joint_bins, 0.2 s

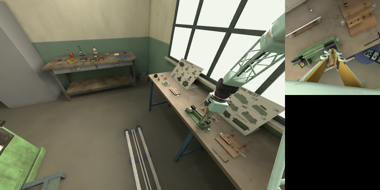R joints -4 37 115 0 29 81, 712 48 78, -1 0 -100, -97 -24 1, 7. Torso joints 147. Base. Camera 54 252 728, 68 38 -63, 49 -87 0

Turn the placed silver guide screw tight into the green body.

128 128 127 129 128 167 26 128 128 128 128
